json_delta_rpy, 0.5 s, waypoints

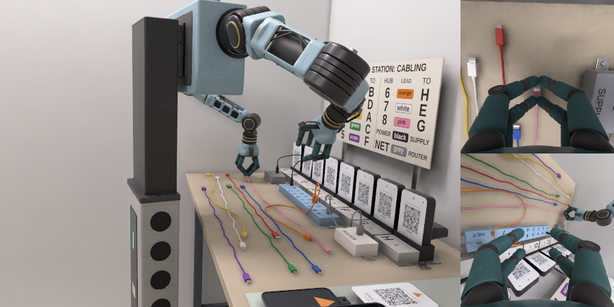R 333 -118 216, -1 71 -71, 1 71 71, 39, tips 19 -27 131, 19 28 131, -19 28 131, -19 -28 131. L 372 366 35, 3 17 -98, 98 -19 -1, 0, tips 18 9 128, 19 -5 127, -19 -7 128, -19 6 127. Base. Camera -344 -1075 407, 40 90 -18, 92 -40 3

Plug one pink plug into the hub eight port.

{"right": {"position": {"x": -0.2, "y": -0.1, "z": 0.0}, "grip": 0.34, "thumb": {"thumb_x": 0.0, "thumb_y": -0.1, "thumb_z": 0.0}, "index": {"index_x": 0.0, "index_y": 0.3, "index_z": -0.4}, "middle": {"middle_x": 0.0, "middle_y": 0.2, "middle_z": -0.1}, "ring": {"ring_x": 0.0, "ring_y": -0.2, "ring_z": 0.0}}, "left": {"position": {"x": -0.1, "y": 1.2, "z": -13.3}, "rotation": {"roll": 0.1, "pitch": -0.1, "yaw": -0.1}, "grip": 0.14, "thumb": {"thumb_x": 0.0, "thumb_y": 7.3, "thumb_z": 2.7}, "index": {"index_x": 0.0, "index_y": -10.5, "index_z": 4.0}, "middle": {"middle_x": 0.0, "middle_y": -8.1, "middle_z": 3.1}, "ring": {"ring_x": 0.0, "ring_y": 9.6, "ring_z": 3.6}}}
